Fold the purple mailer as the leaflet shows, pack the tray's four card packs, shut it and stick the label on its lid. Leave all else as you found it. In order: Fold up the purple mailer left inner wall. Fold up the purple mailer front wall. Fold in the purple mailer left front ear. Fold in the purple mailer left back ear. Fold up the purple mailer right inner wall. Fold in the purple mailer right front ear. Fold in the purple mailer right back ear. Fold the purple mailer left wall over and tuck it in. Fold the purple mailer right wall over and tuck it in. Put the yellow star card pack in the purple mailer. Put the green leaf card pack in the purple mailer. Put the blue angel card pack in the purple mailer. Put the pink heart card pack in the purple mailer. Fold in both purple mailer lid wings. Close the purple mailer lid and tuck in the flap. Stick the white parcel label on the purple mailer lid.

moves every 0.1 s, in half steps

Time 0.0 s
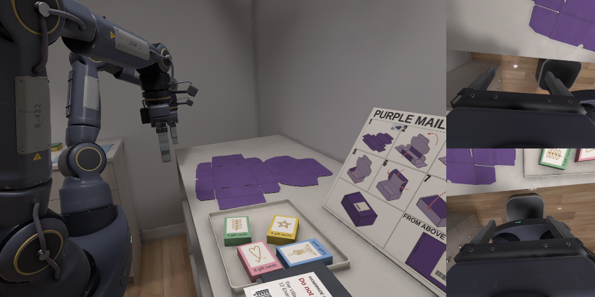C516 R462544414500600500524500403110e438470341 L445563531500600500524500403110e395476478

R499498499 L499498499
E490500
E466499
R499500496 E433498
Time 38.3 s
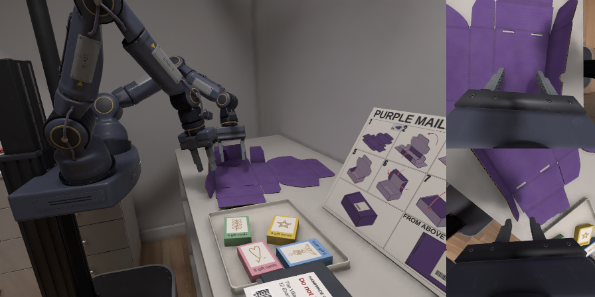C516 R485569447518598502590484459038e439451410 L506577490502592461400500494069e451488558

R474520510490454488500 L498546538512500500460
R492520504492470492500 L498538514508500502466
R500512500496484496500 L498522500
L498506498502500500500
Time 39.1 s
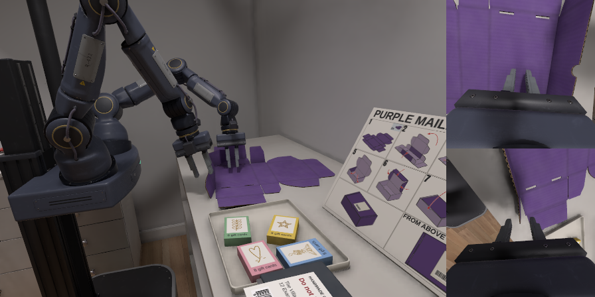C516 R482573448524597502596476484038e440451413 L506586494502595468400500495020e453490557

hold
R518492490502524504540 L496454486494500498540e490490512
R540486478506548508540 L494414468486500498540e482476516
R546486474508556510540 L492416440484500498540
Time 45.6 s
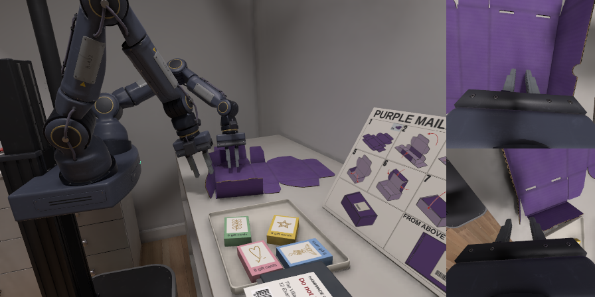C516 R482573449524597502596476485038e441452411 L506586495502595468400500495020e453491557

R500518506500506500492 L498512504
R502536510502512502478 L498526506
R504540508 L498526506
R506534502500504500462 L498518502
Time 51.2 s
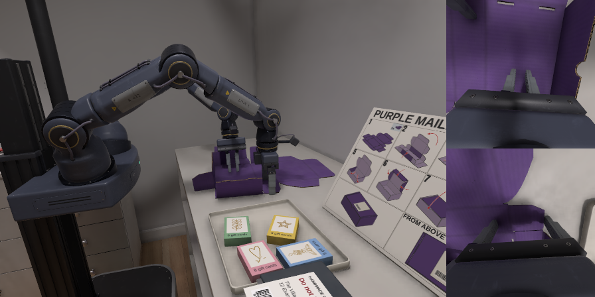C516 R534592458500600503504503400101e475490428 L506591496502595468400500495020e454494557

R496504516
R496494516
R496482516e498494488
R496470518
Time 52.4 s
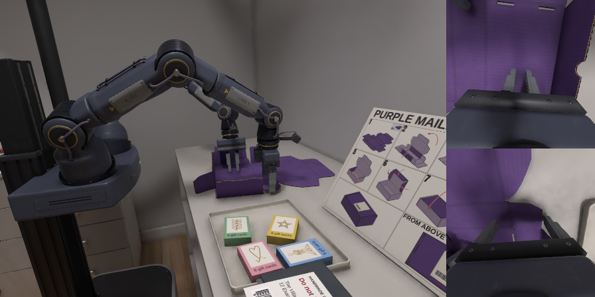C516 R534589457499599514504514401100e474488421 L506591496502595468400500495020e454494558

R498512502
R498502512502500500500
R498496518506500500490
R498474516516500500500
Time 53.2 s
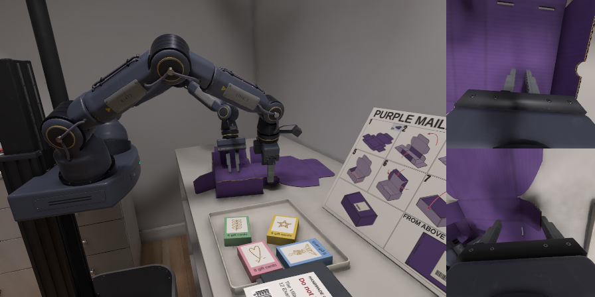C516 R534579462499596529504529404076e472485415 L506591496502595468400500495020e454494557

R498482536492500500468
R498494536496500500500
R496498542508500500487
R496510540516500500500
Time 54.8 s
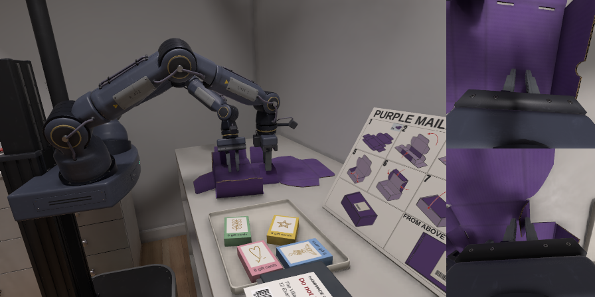C516 R535579469500600508504508400018e473486434 L506591496502595468400500495020e454494557

R518494474
R510496490 L494520496
hold
hold
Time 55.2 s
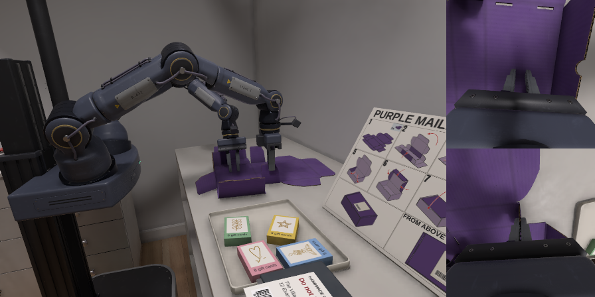C516 R538579464500600497505497400002e474487435 L507591496503595468400501495020e454494557

hold
R490490498502500498500e494486484
R472484498506498494500
R456480502502498492500
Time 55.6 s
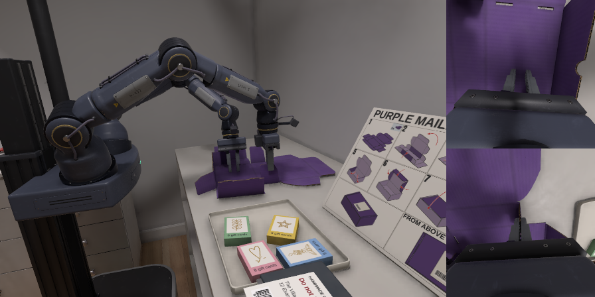C516 R536578463504600499505499400002e472483432 L506591496502595467400500496020e454494557

R444482506496502492500
R436490512492508492500
R432500518492514490500
R434512526492528488500
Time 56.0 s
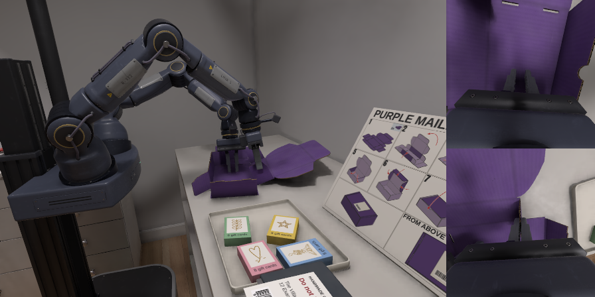C516 R526576463516598491496491400003e464471436 L506591496501595468400500496019e454494557

R438526532494540490500
R446540534506548490500 L502516500
R456548530516550488500 L502512500
R470548516518536490500 L502510500
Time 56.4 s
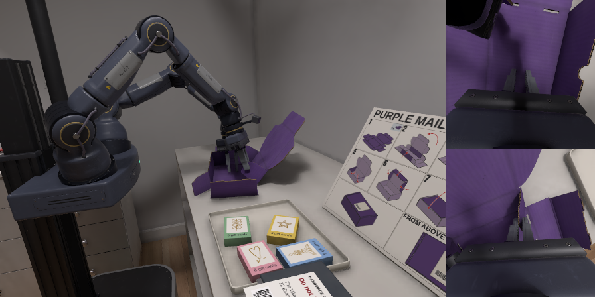C516 R517579469526595482464493407007e457467452 L506591496502595467400500496019e454494557

R482544506518520494500
R492540498
R496542494 L500506502
R502542492 L490490504
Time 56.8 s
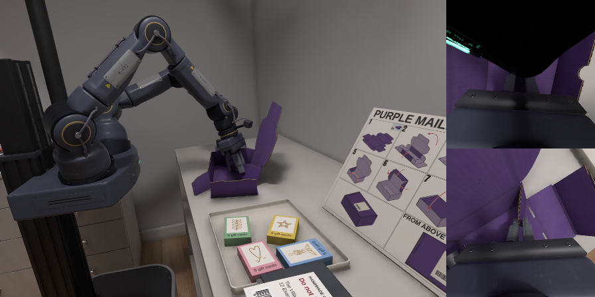C516 R514582472529595485456499410008e455466455 L506591496502594467400501495020e454494557

R508540490 L478466508
R506524496 L460436516
R498516498 L448416528
L450414548
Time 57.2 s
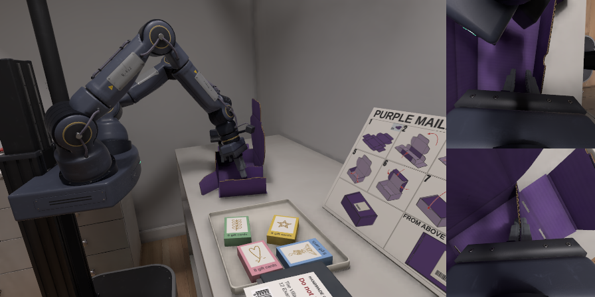C516 R515586470529595486456500410002e456468455 L498579500502595468400501495020e446483562

L466424564500496502540
L492446560500480508540
L514474546500462514540e484494514
L524486540500452516540
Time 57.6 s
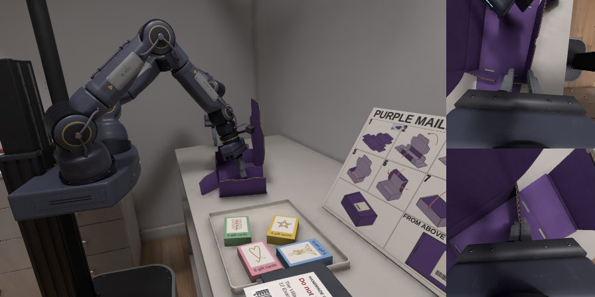C516 R515586470529595486456500410002e456468455 L495567511502595468401497485028e437475569

L526486542500448516540
L524484538500450516540
L524484538500450516540
L524486540500450516500
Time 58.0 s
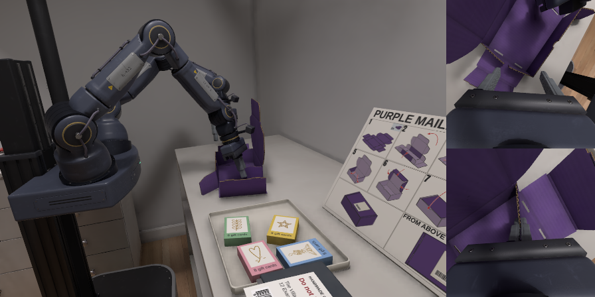C516 R515586470529595486456500410002e456468455 L502564521503595469418484445093e436474569

L522488540500452516500
L520494540500452516500
L514500542500452514500
L506512544500450516500
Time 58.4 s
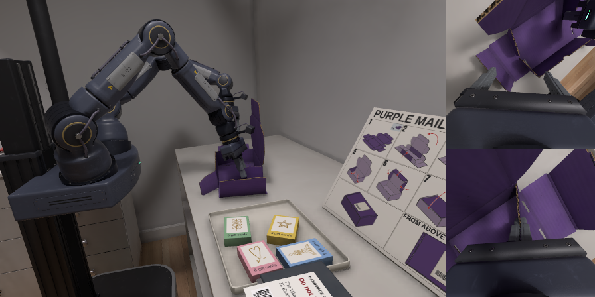C516 R515586470529595486456500410002e456468455 L506563531503595470446476419104e436474568

L502522540500450516500
L500534528500450516500
L498540514500452514500
L498546500500452516500
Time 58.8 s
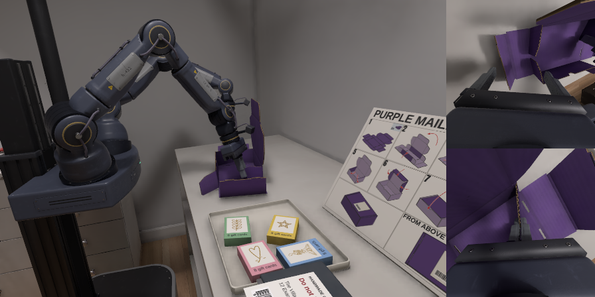C516 R515586470529595486456500410002e456468455 L506569537503595470483471406104e438475568

L498548490500454514500
L502552468502470508500
L502556448508490504500
L502558450520500502500
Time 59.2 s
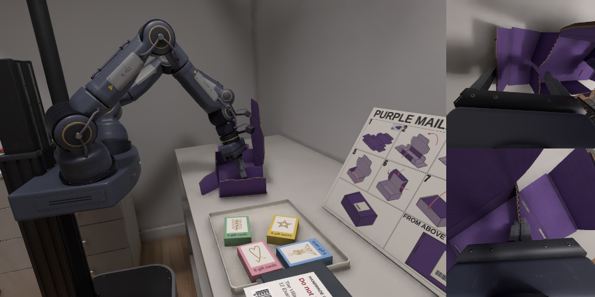C516 R515586470529595486456500410002e456468455 L507581531502596473507473404104e444479562

L502558466530502502500
L500546476530500500500
L500528480524500500500
L500512482514500500500
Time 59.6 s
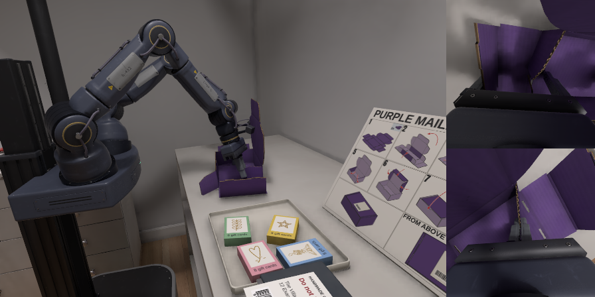C516 R515586470529595486456500410002e456468455 L507591526501600493507493401105e451480548

L500504482
L500502486
hold
hold
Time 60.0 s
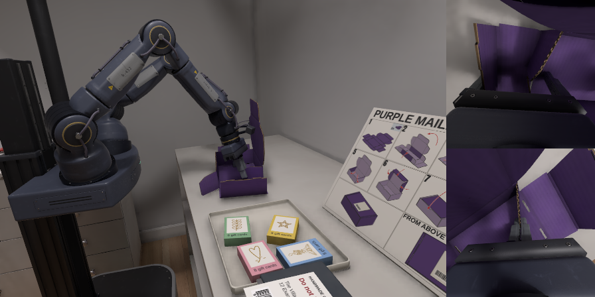C516 R516586470529595486456501410002e457469455 L507592525500600496507496400105e451480545

hold
R494512502 L498496488492504500500
R494516502 L496488488488508500500
L498476488482506498500
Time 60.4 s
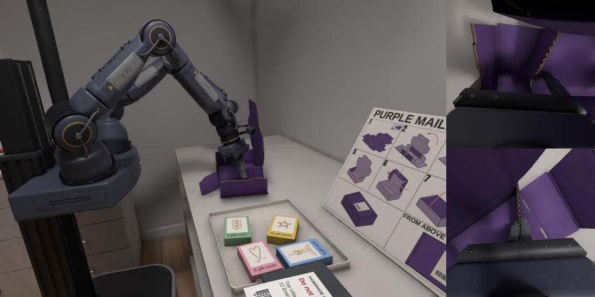C516 R516587470529595487455501411002e457469455 L507590524500600492504492400105e451480547

R494512502 L500464488476502498500
R496502502502498510500 L502454486474502498500
R496492502500498514500 L502450484474502498500
R496492504 L502454484478500498500
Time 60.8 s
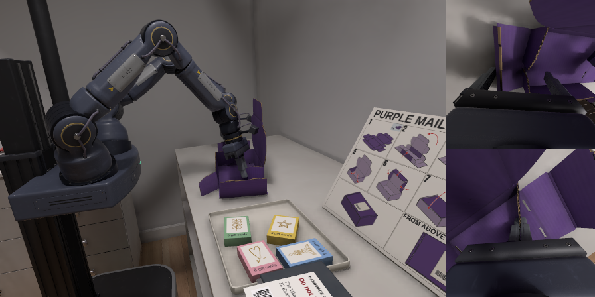C516 R516586469522597486455498411002e459469451 L507582523501597476504476403105e447479556

R498496506502498504500 L502460486480500498500
L504464482482502498500e490504528
L506464478482500496505e492506526
L506464474476500494500
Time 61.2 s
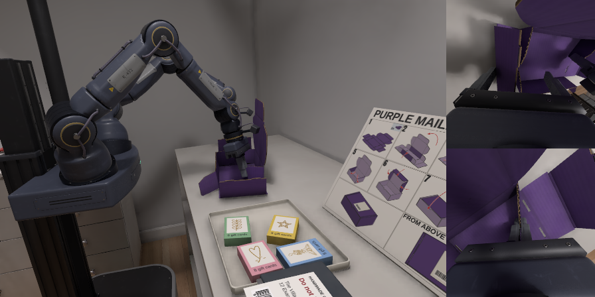C516 R516585469521597486455497411002e459469450 L508575520502593465504464407105e444478561

L506464472468498492500
L508468468458498492500
L508474468454500494500
L508482472450502496500
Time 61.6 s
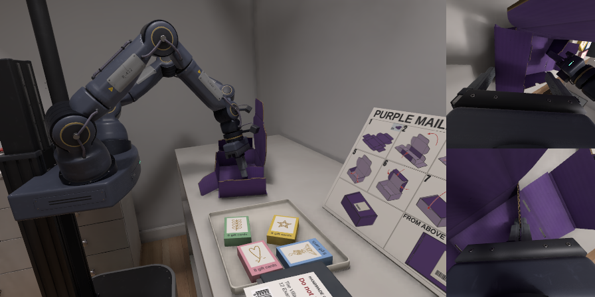C516 R516585469521597486454497411002e459469451 L509567515505581441504441420110e441482570

L510490476446502496490
L510500488446500494500
L510510496450500492481
L512518502454500490500
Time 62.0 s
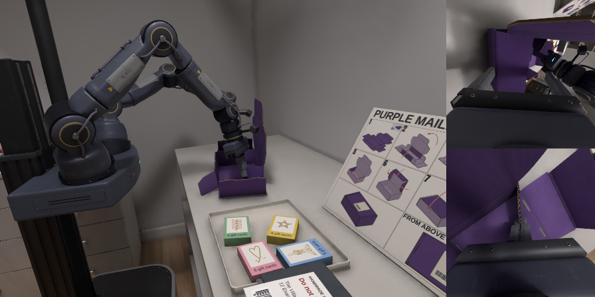C516 R516585469522597486455497411002e459470451 L510565516506562421505421439110e439494581

L510516500460502492460
L504498504474500494470
L498492500
hold
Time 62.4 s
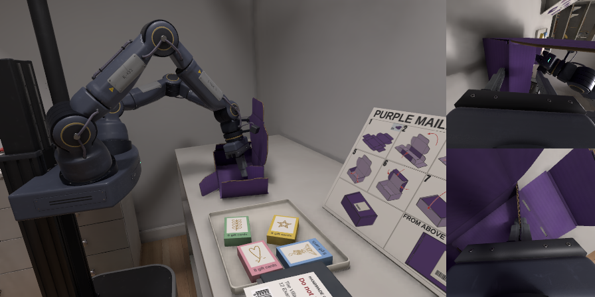C516 R516585470521597488456498410002e459469450 L511567516507546411502411454068e439505586

L498500498
L498510504
L498520508502500498492
L498520504516500500500
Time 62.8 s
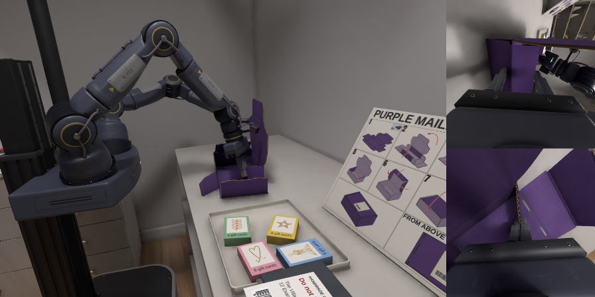C516 R516585470521597487456497410002e459469451 L511570518507547412502412453060e439507586

R498498500 L500516494532500502497
L500516488544498500500
L500518486552496500494
L500518488554494496500
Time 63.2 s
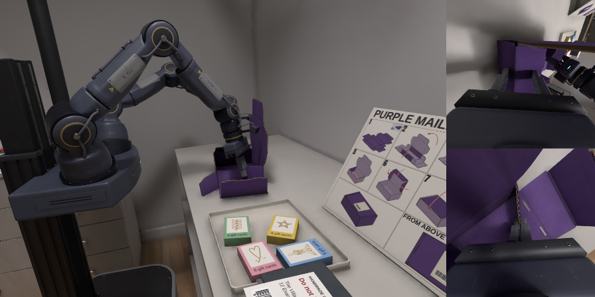C516 R516585470521597487456497410002e459469451 L512574516508574433503433426051e441493578

L502518492554492492493
L502520496554492490500
L502520496554492486490
L502520500552492482500
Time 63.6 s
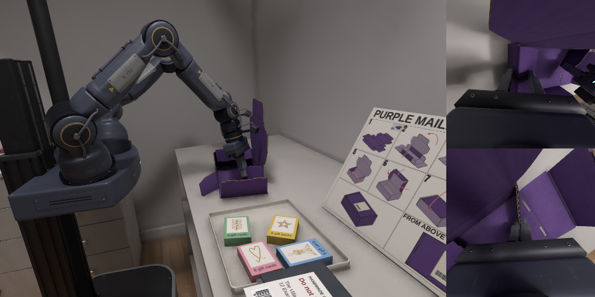C516 R516585470521597487456497410002e459469451 L512578515519593467503466406034e444477560

L502520502546494480490
L502518506540494480488
L502520504534496478500
L504528506528498472500
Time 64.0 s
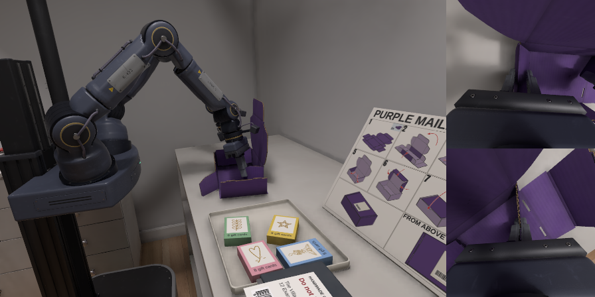C516 R516585470521597487456497410002e459469451 L513582516536593494504493400023e444467537

L506536506522498468490
L504528508514498470488
L502516504506500476492
L502510506502500482493
